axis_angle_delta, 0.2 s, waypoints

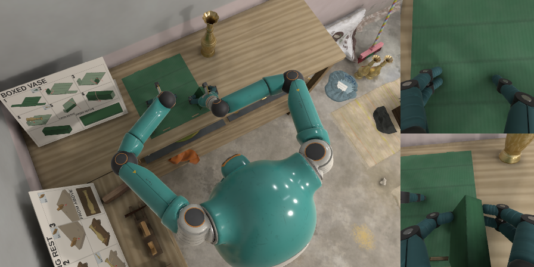R 555 -63 45, 70 1 -71, -1 -100 -2, 45, tips 0 -31 130, 12 30 130, -12 31 131. L 613 111 22, 43 0 -90, -10 -99 -5, 92, tips 0 55 145, 12 -54 147, -12 -54 147. Base. Camera 33 247 1325, 26 -16 -95, -47 -88 3

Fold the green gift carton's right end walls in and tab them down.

right position: 0.3 0.7 -0.6; rotation: -0.98 -0.19 0.02 3.6; gripper: 4.4; thumb: 0.0 0.0 0.0; index: 0.0 0.0 0.0; middle: 0.0 -0.1 0.0
left position: -0.1 0.1 -1.3; rotation: 0.47 0.86 -0.18 0.9; gripper: 9.7; thumb: 0.0 0.5 0.0; index: 0.0 0.0 0.0; middle: 0.0 0.0 0.0
base: 0.1 0.0 0.0
